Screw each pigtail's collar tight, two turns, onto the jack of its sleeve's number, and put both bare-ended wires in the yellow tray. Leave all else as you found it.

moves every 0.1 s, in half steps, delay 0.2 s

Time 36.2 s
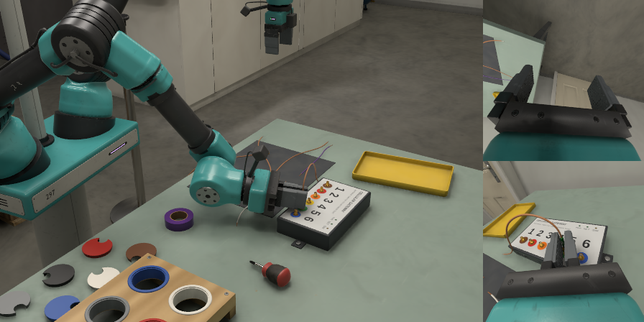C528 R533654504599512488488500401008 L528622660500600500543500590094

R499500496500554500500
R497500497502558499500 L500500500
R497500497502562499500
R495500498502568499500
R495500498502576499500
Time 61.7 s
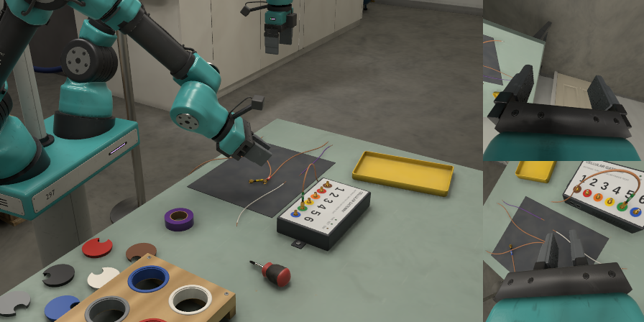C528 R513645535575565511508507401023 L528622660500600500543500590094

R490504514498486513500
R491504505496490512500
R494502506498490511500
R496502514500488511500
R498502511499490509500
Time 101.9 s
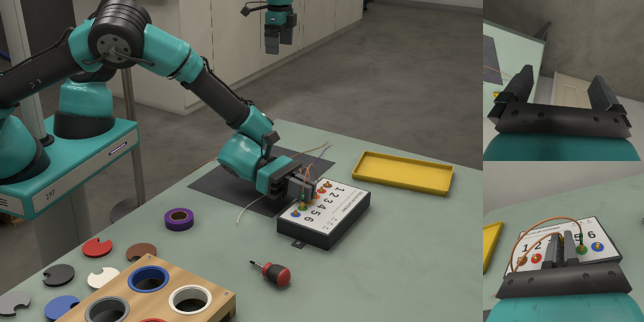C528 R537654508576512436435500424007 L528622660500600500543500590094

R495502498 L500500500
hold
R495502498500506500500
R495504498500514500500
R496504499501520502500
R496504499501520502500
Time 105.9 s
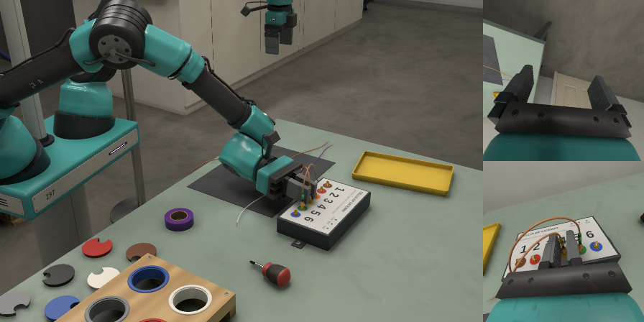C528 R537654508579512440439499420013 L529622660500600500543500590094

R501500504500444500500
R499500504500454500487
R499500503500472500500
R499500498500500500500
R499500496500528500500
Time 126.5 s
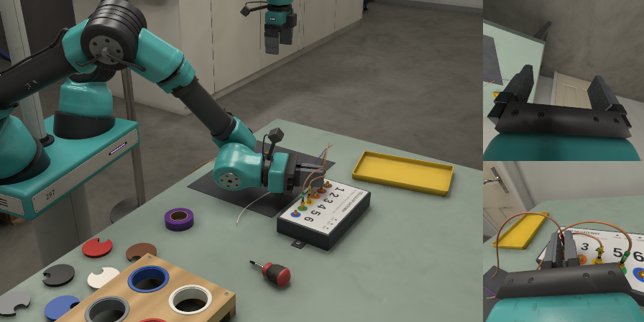C528 R544651521598503481481500402008 L528622660500600500543500590094

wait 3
R500502500
R500504500
hold
R500502500
hold
R500502500
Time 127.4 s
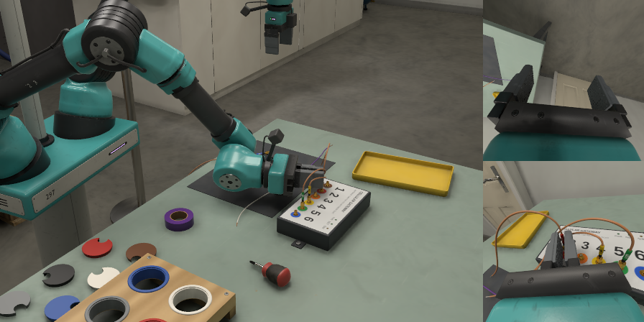C528 R544652521598503481481500402008 L528622660500600500543500590094

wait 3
R498502501
hold
R500504500
R500504500
R502504499
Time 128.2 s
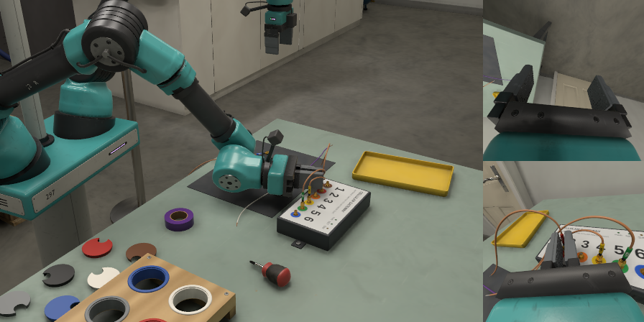C528 R544652521598503481481500402008 L528622660500600500543500590094

hold
hold
R501500502
R499500503
R496500501
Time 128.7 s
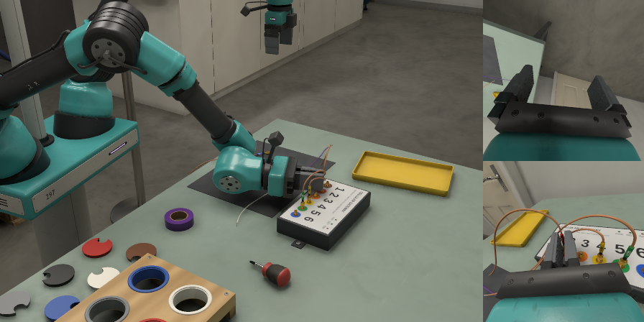C528 R544653521598503481481500402008 L528622660500600500543500590094

R496500499
R497500499
R497502499
R500502500
hold
R498502501
hold
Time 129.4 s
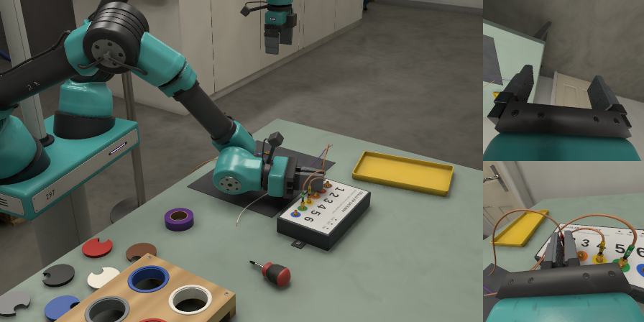C528 R544653521598503481481500402008 L528622660500600500543500590094

hold
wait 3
R499502498501524504500
R499502498504550505500
R499502498504562505500
R500502500504562505510 L500500500
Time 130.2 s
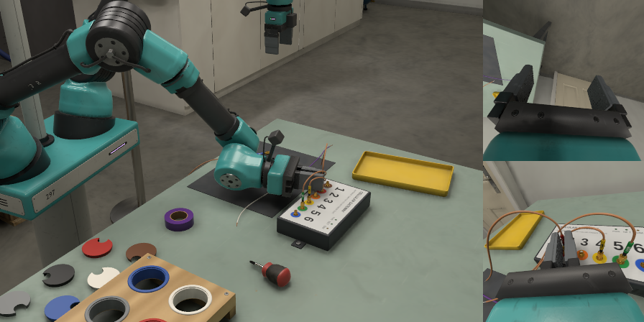C528 R544653521595504469469499405008 L528622660500600500543500590094

R498502501506542504505
R501500502503516503500
R504500499503486503500 L500500500
R508500499505458507500
R506498498504446505500
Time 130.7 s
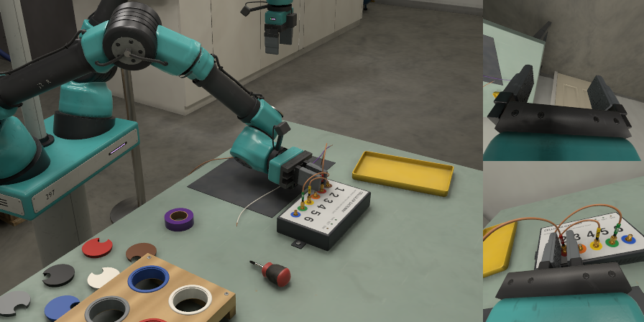C528 R544654520578509438437500422013 L529622660500600500543500590094

R503500501503446501500
R501502504500448500500
R501500504500452500493
R499500503500466500487
R499502503500484500500
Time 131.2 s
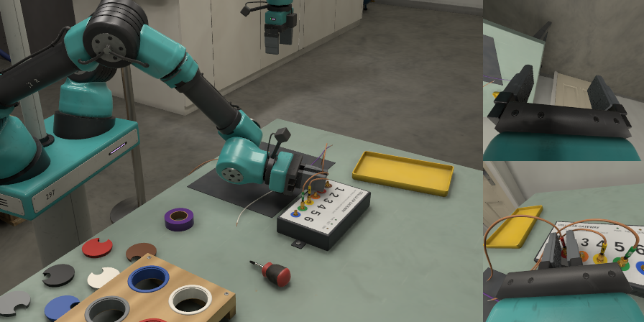C528 R545654521597512479479500402013 L528622660500600500543500590094

R498500501500512500500
R499500498500538500500
R497500499500552500500
R497502499500558500500 L500500500
R497502499502562499500
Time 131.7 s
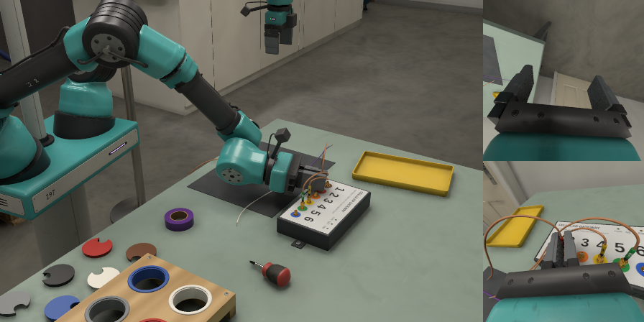C528 R545654520595512472471500404007 L528622660500600500543500590094

R495502498502568499500
R495502498502576499500
R494502500502578499510
R494502502502554499506
hold
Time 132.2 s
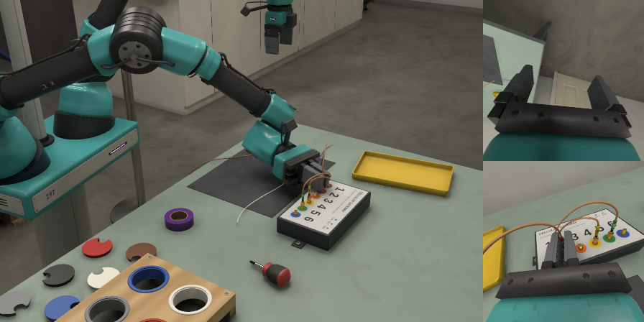C528 R545653519559512420419500441008 L529622660500600500543500590094

R502498499500478500500
R506500500499440498500 L500500500
R504500501499424498500
R502500506500424500500
R502500506500430500500
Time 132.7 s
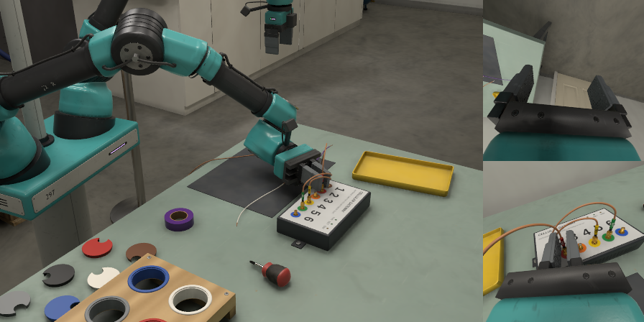C528 R545654519568512427427500432013 L529622660500600500543500590094

R501500504500438500500
R501500502500440500500 L500500500
R501500504500446500487
R501502502500462500500
R499502503500482500500
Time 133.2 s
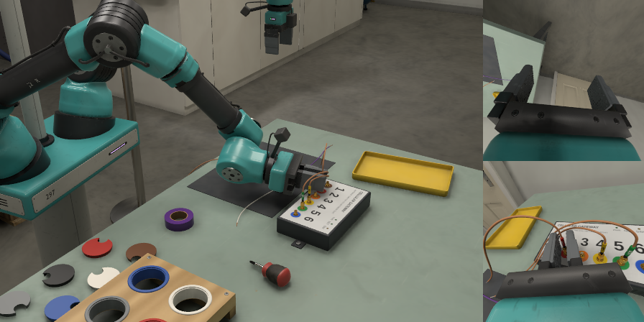C528 R545654521597512478478500402013 L528622660500600500543500590094

R500502500500512500500
R499502498500538500500
R499502498500552500500
R499502498500560500500
R497502497502564499500 L500500500
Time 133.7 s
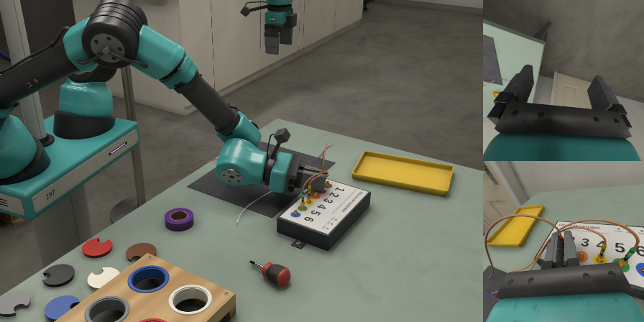C528 R545654521595512472472500404007 L528622660500600500543500590094

R497502497502568499500
R497502497502576499500
R495502498502580499500
R494502500502560499500
R497502503502524499500
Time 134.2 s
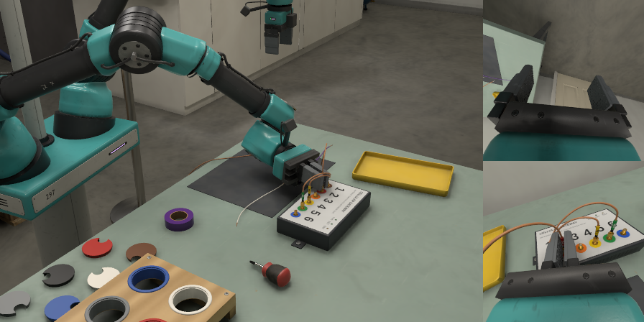C528 R545653519558512420419500441007 L528622660500600500543500590094

hold
R496502501 L500500500
R496502501501500502510
R501502502500476500506
R503500503500442500500
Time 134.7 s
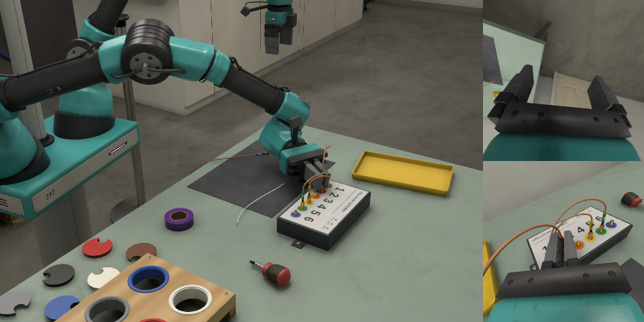C528 R544653519543512411410500457007 L528622660500600500543500590094

R503498501500426500500
R503500503500426500500
R503502503500432500500
R501500504500438500500
R501500504500442500500
